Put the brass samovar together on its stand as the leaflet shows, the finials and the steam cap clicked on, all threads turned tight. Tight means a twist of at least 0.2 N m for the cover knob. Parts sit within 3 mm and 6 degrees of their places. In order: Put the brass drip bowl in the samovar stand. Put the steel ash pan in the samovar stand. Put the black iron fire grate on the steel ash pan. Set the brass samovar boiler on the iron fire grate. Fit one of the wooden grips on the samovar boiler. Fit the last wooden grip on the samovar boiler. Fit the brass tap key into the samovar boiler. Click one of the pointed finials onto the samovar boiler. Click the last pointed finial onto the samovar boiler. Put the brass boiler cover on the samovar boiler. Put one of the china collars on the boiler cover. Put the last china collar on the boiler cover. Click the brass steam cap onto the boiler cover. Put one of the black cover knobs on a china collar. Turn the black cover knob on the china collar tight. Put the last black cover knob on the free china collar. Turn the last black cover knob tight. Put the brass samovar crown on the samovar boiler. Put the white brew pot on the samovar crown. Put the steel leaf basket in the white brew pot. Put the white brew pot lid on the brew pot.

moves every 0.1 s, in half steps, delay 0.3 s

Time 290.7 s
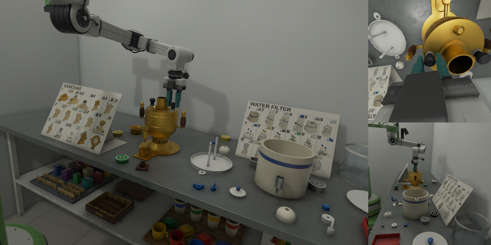C516 R493559517500600500405500532032e434487572

R500500500500390500500
R499500498500390500500e498518497
R500500500500390500500
R500498500500390500500e496518498
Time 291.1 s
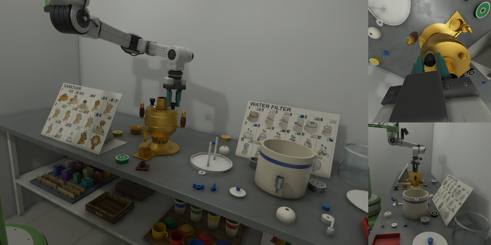C516 R493558517500600500412500453032e433490572

R500500500500388500500
R500500500500390500500
R500500500500390500500e497522495
R500498500500390500500
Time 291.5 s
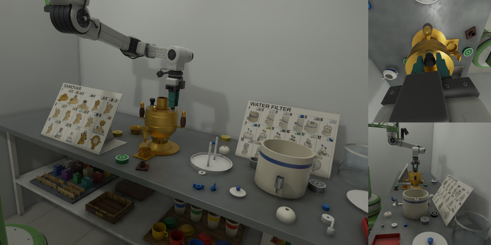C516 R493558517500600500473500404032e432495572

R499498498500390500500
R499500498500390500500e494530492
R500500500500390500500
R500500500500390500500e496530491
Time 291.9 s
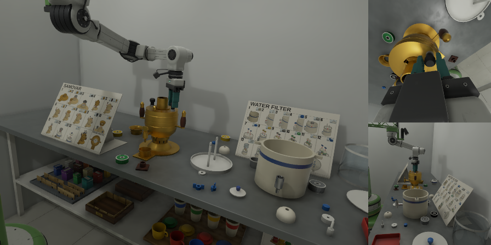C516 R493558517500600500552500414032e431500571

R500500500500390500500
R500500500500390500500e497530488
R500500500500390500500
R500498500502396499500
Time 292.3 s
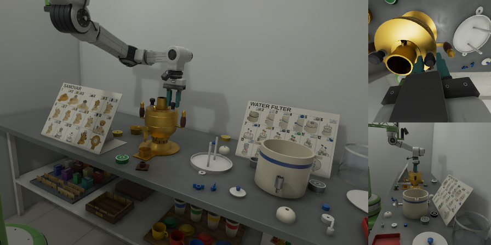C516 R493558517500600500598500479032e430507569

R499500498500434500500
R499500498500476500500
R500500500
R500498500500500500468
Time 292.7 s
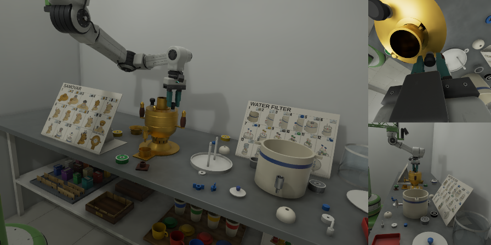C516 R493558517500600500584500555032e428514566

hold
hold
hold
hold
hold
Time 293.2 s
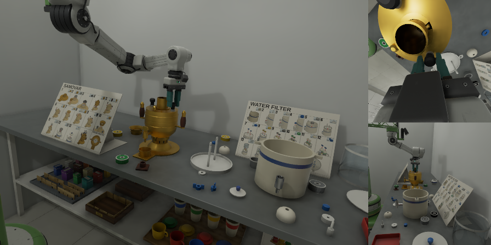C516 R493558517500600500577500564032e428515565

hold
hold
R500500500500508500500e502492503
R500500500500546500500e504478509
R500502500500586500500
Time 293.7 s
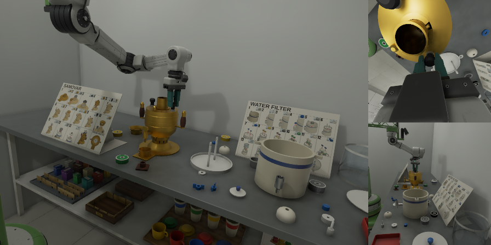C516 R493558517500600500577500564026e428515565

R500502500500604500500e505466514
R500504500500608500500
R500504500500610500500e506466513
R500504500500610500500
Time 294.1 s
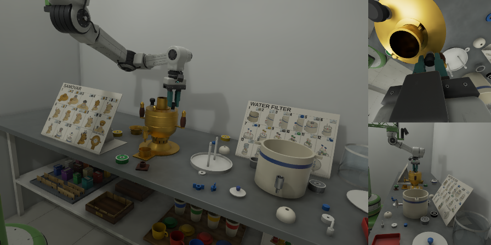C516 R493558517500600500593500536025e429512567

R500506500500610500500
R500506500500610500500e506468508
R498508501500610500500
R498508501500608500500
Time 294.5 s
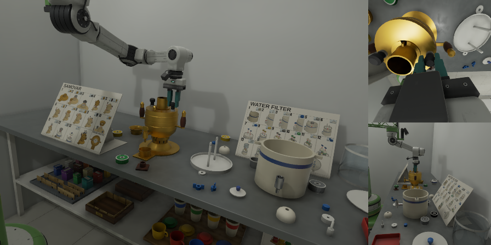C516 R493558517500600500591500458025e430505570

R498510501500608500500e503478505
R497510499500608500500e505476504
R497510499500596500500e504484502
R498510501500584500500e502484503
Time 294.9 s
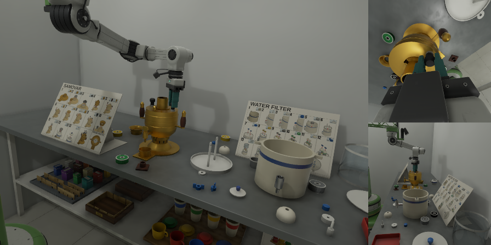C516 R493558517500600500533500405025e431499571

R498510501500578500500
R498510501500576500500
R498510501502576499500
R498510501502572499500
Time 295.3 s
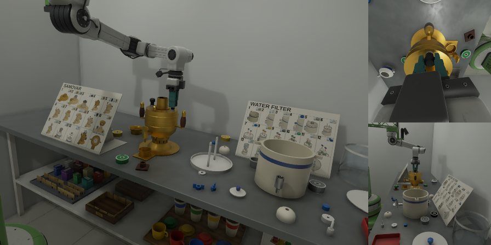C516 R493559517500600500463500407025e432493572

R498508501501548502500
hold
hold
hold
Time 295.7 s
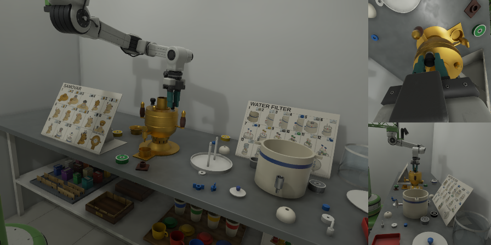C516 R493559517500600500421500439027e432491572

R501502502500498500500
R501498502500496500500
R501498502500492500500e499492503
R501498502500490500500e499492503
R501498502500488500500
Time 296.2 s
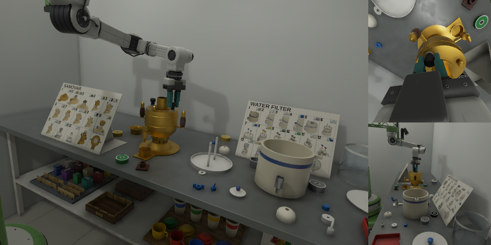C516 R493559517500600500416500446025e433491572

R501498502500488500500
hold
R500498500500496500510
hold
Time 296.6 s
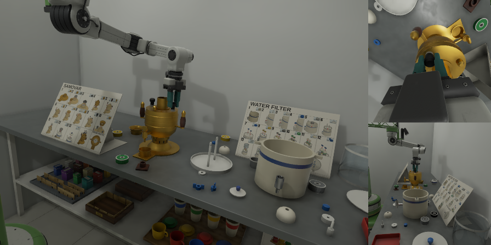C516 R493559517500600500420500440026e433490572

hold
hold
hold
hold
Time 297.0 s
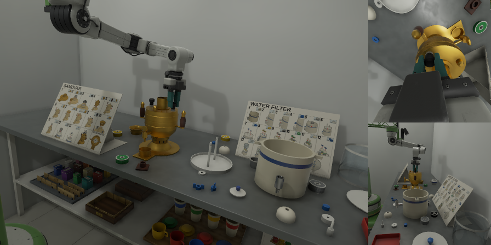C516 R493559518499600500422500438025e433490572

hold
hold
R500480500
R498460501500500500534
R486444507
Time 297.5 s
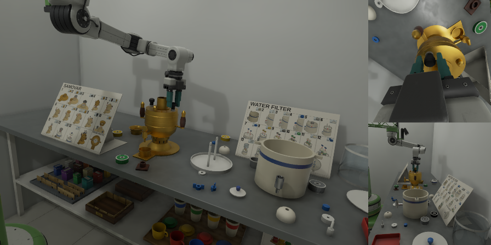C516 R493559517499600500422500437036e433490572

R470440516
R456452525
R448472531e445476526
R452496526500500500500
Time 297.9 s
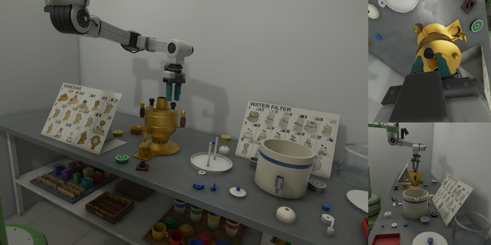C516 R491550519500600500422500437036e432487574

R465510519
R481510511
hold
hold
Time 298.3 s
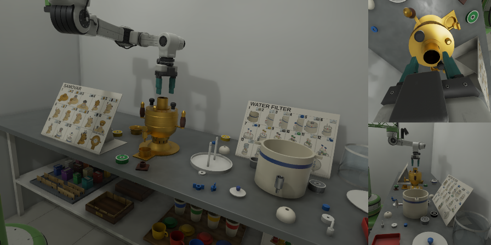C516 R482546524500600500422500437067e421482578

hold
R500500500500500500513
hold
hold
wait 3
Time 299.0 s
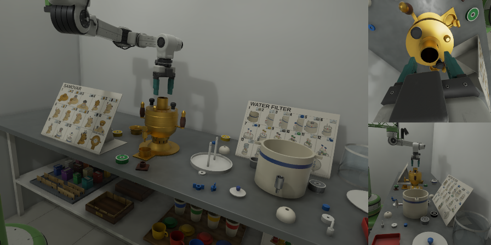C516 R480547525500600500422500437070e418483579

hold
hold
R499500498500508500500
R499500498500522500500
R500500500500532500500
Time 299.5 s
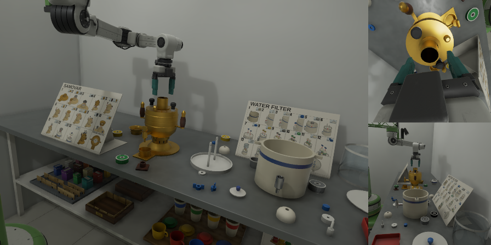C516 R480547525500600500422500437083e418483579

R500498500500536500500
R500500500500536500500
R499500498500534500500
R500508500500526500500
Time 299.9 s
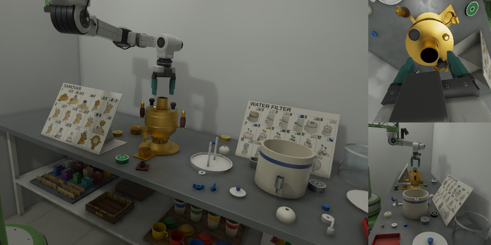C516 R480547525500600500412500452083e418483579

R500522500
R500536500e499516498
R500540500500500500500e501518497
R499542498e501520497
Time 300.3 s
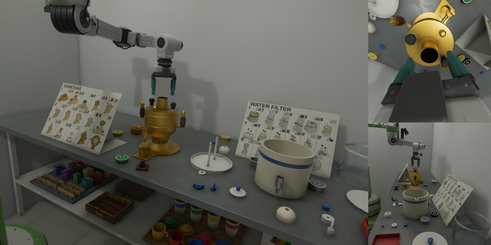C516 R480547525500600500404500471083e418483579

R499542498
R500540500
R500536500
R500526500
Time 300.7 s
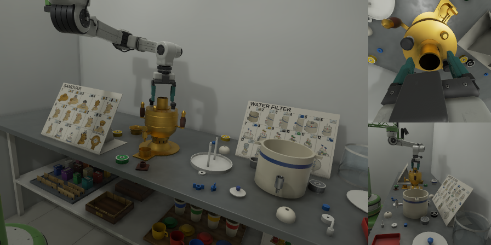C516 R480556525500600500404500472083e418487579

R500512500
R500502500
hold
R500500500500500500460
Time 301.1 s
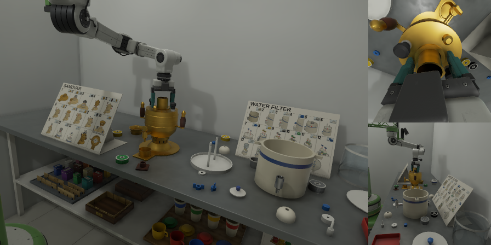C516 R480563525500600500404500472083e418491578

R500500500500500500460
R499498498500500500460
R499498498
hold
R500500500500500500460
R500500500500500500490
R500500500500500500490
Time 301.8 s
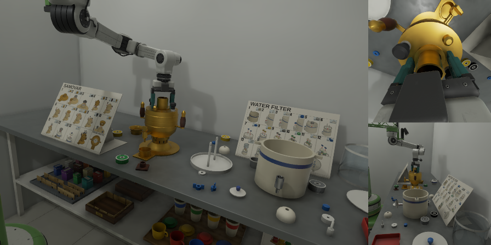C516 R480564525500600500404500472078e418492578

R500498500500500500490
R500496500
R500494500500502500500
R501494502500506500500
R503496501
R502502499
R499502498500502500510
